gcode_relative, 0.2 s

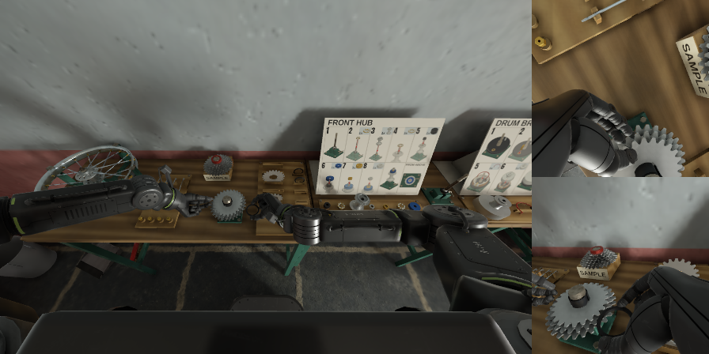R 395 41 964, 1 74 -67, 100 -1 0, 24, tips 13 14 104, 12 65 105, 6 37 56, -8 34 50, -18 34 45. L 440 202 940, 31 -86 -42, -1 -44 90, 14, tips 13 -26 104, 20 -53 106, 6 -53 105, -8 -35 49, -18 -34 44. Base. Head 0 52. Camera 128 1 1475, 62 0 -79, 0 -100 0

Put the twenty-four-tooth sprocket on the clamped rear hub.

T1 G91 G1 X18.5 Y35.1 Z0.4 A0.0 B0.0 C0.0 S9.5
T2 G91 G1 X0.6 Y16.1 Z18.5 A4.0 B-1.7 C-5.1 S18.1
T2 M100 (middle) 0.1 -0.2 -0.1
T2 M100 (ring) 0.0 1.3 3.5
T2 M100 (little) 0.0 -1.0 -0.8
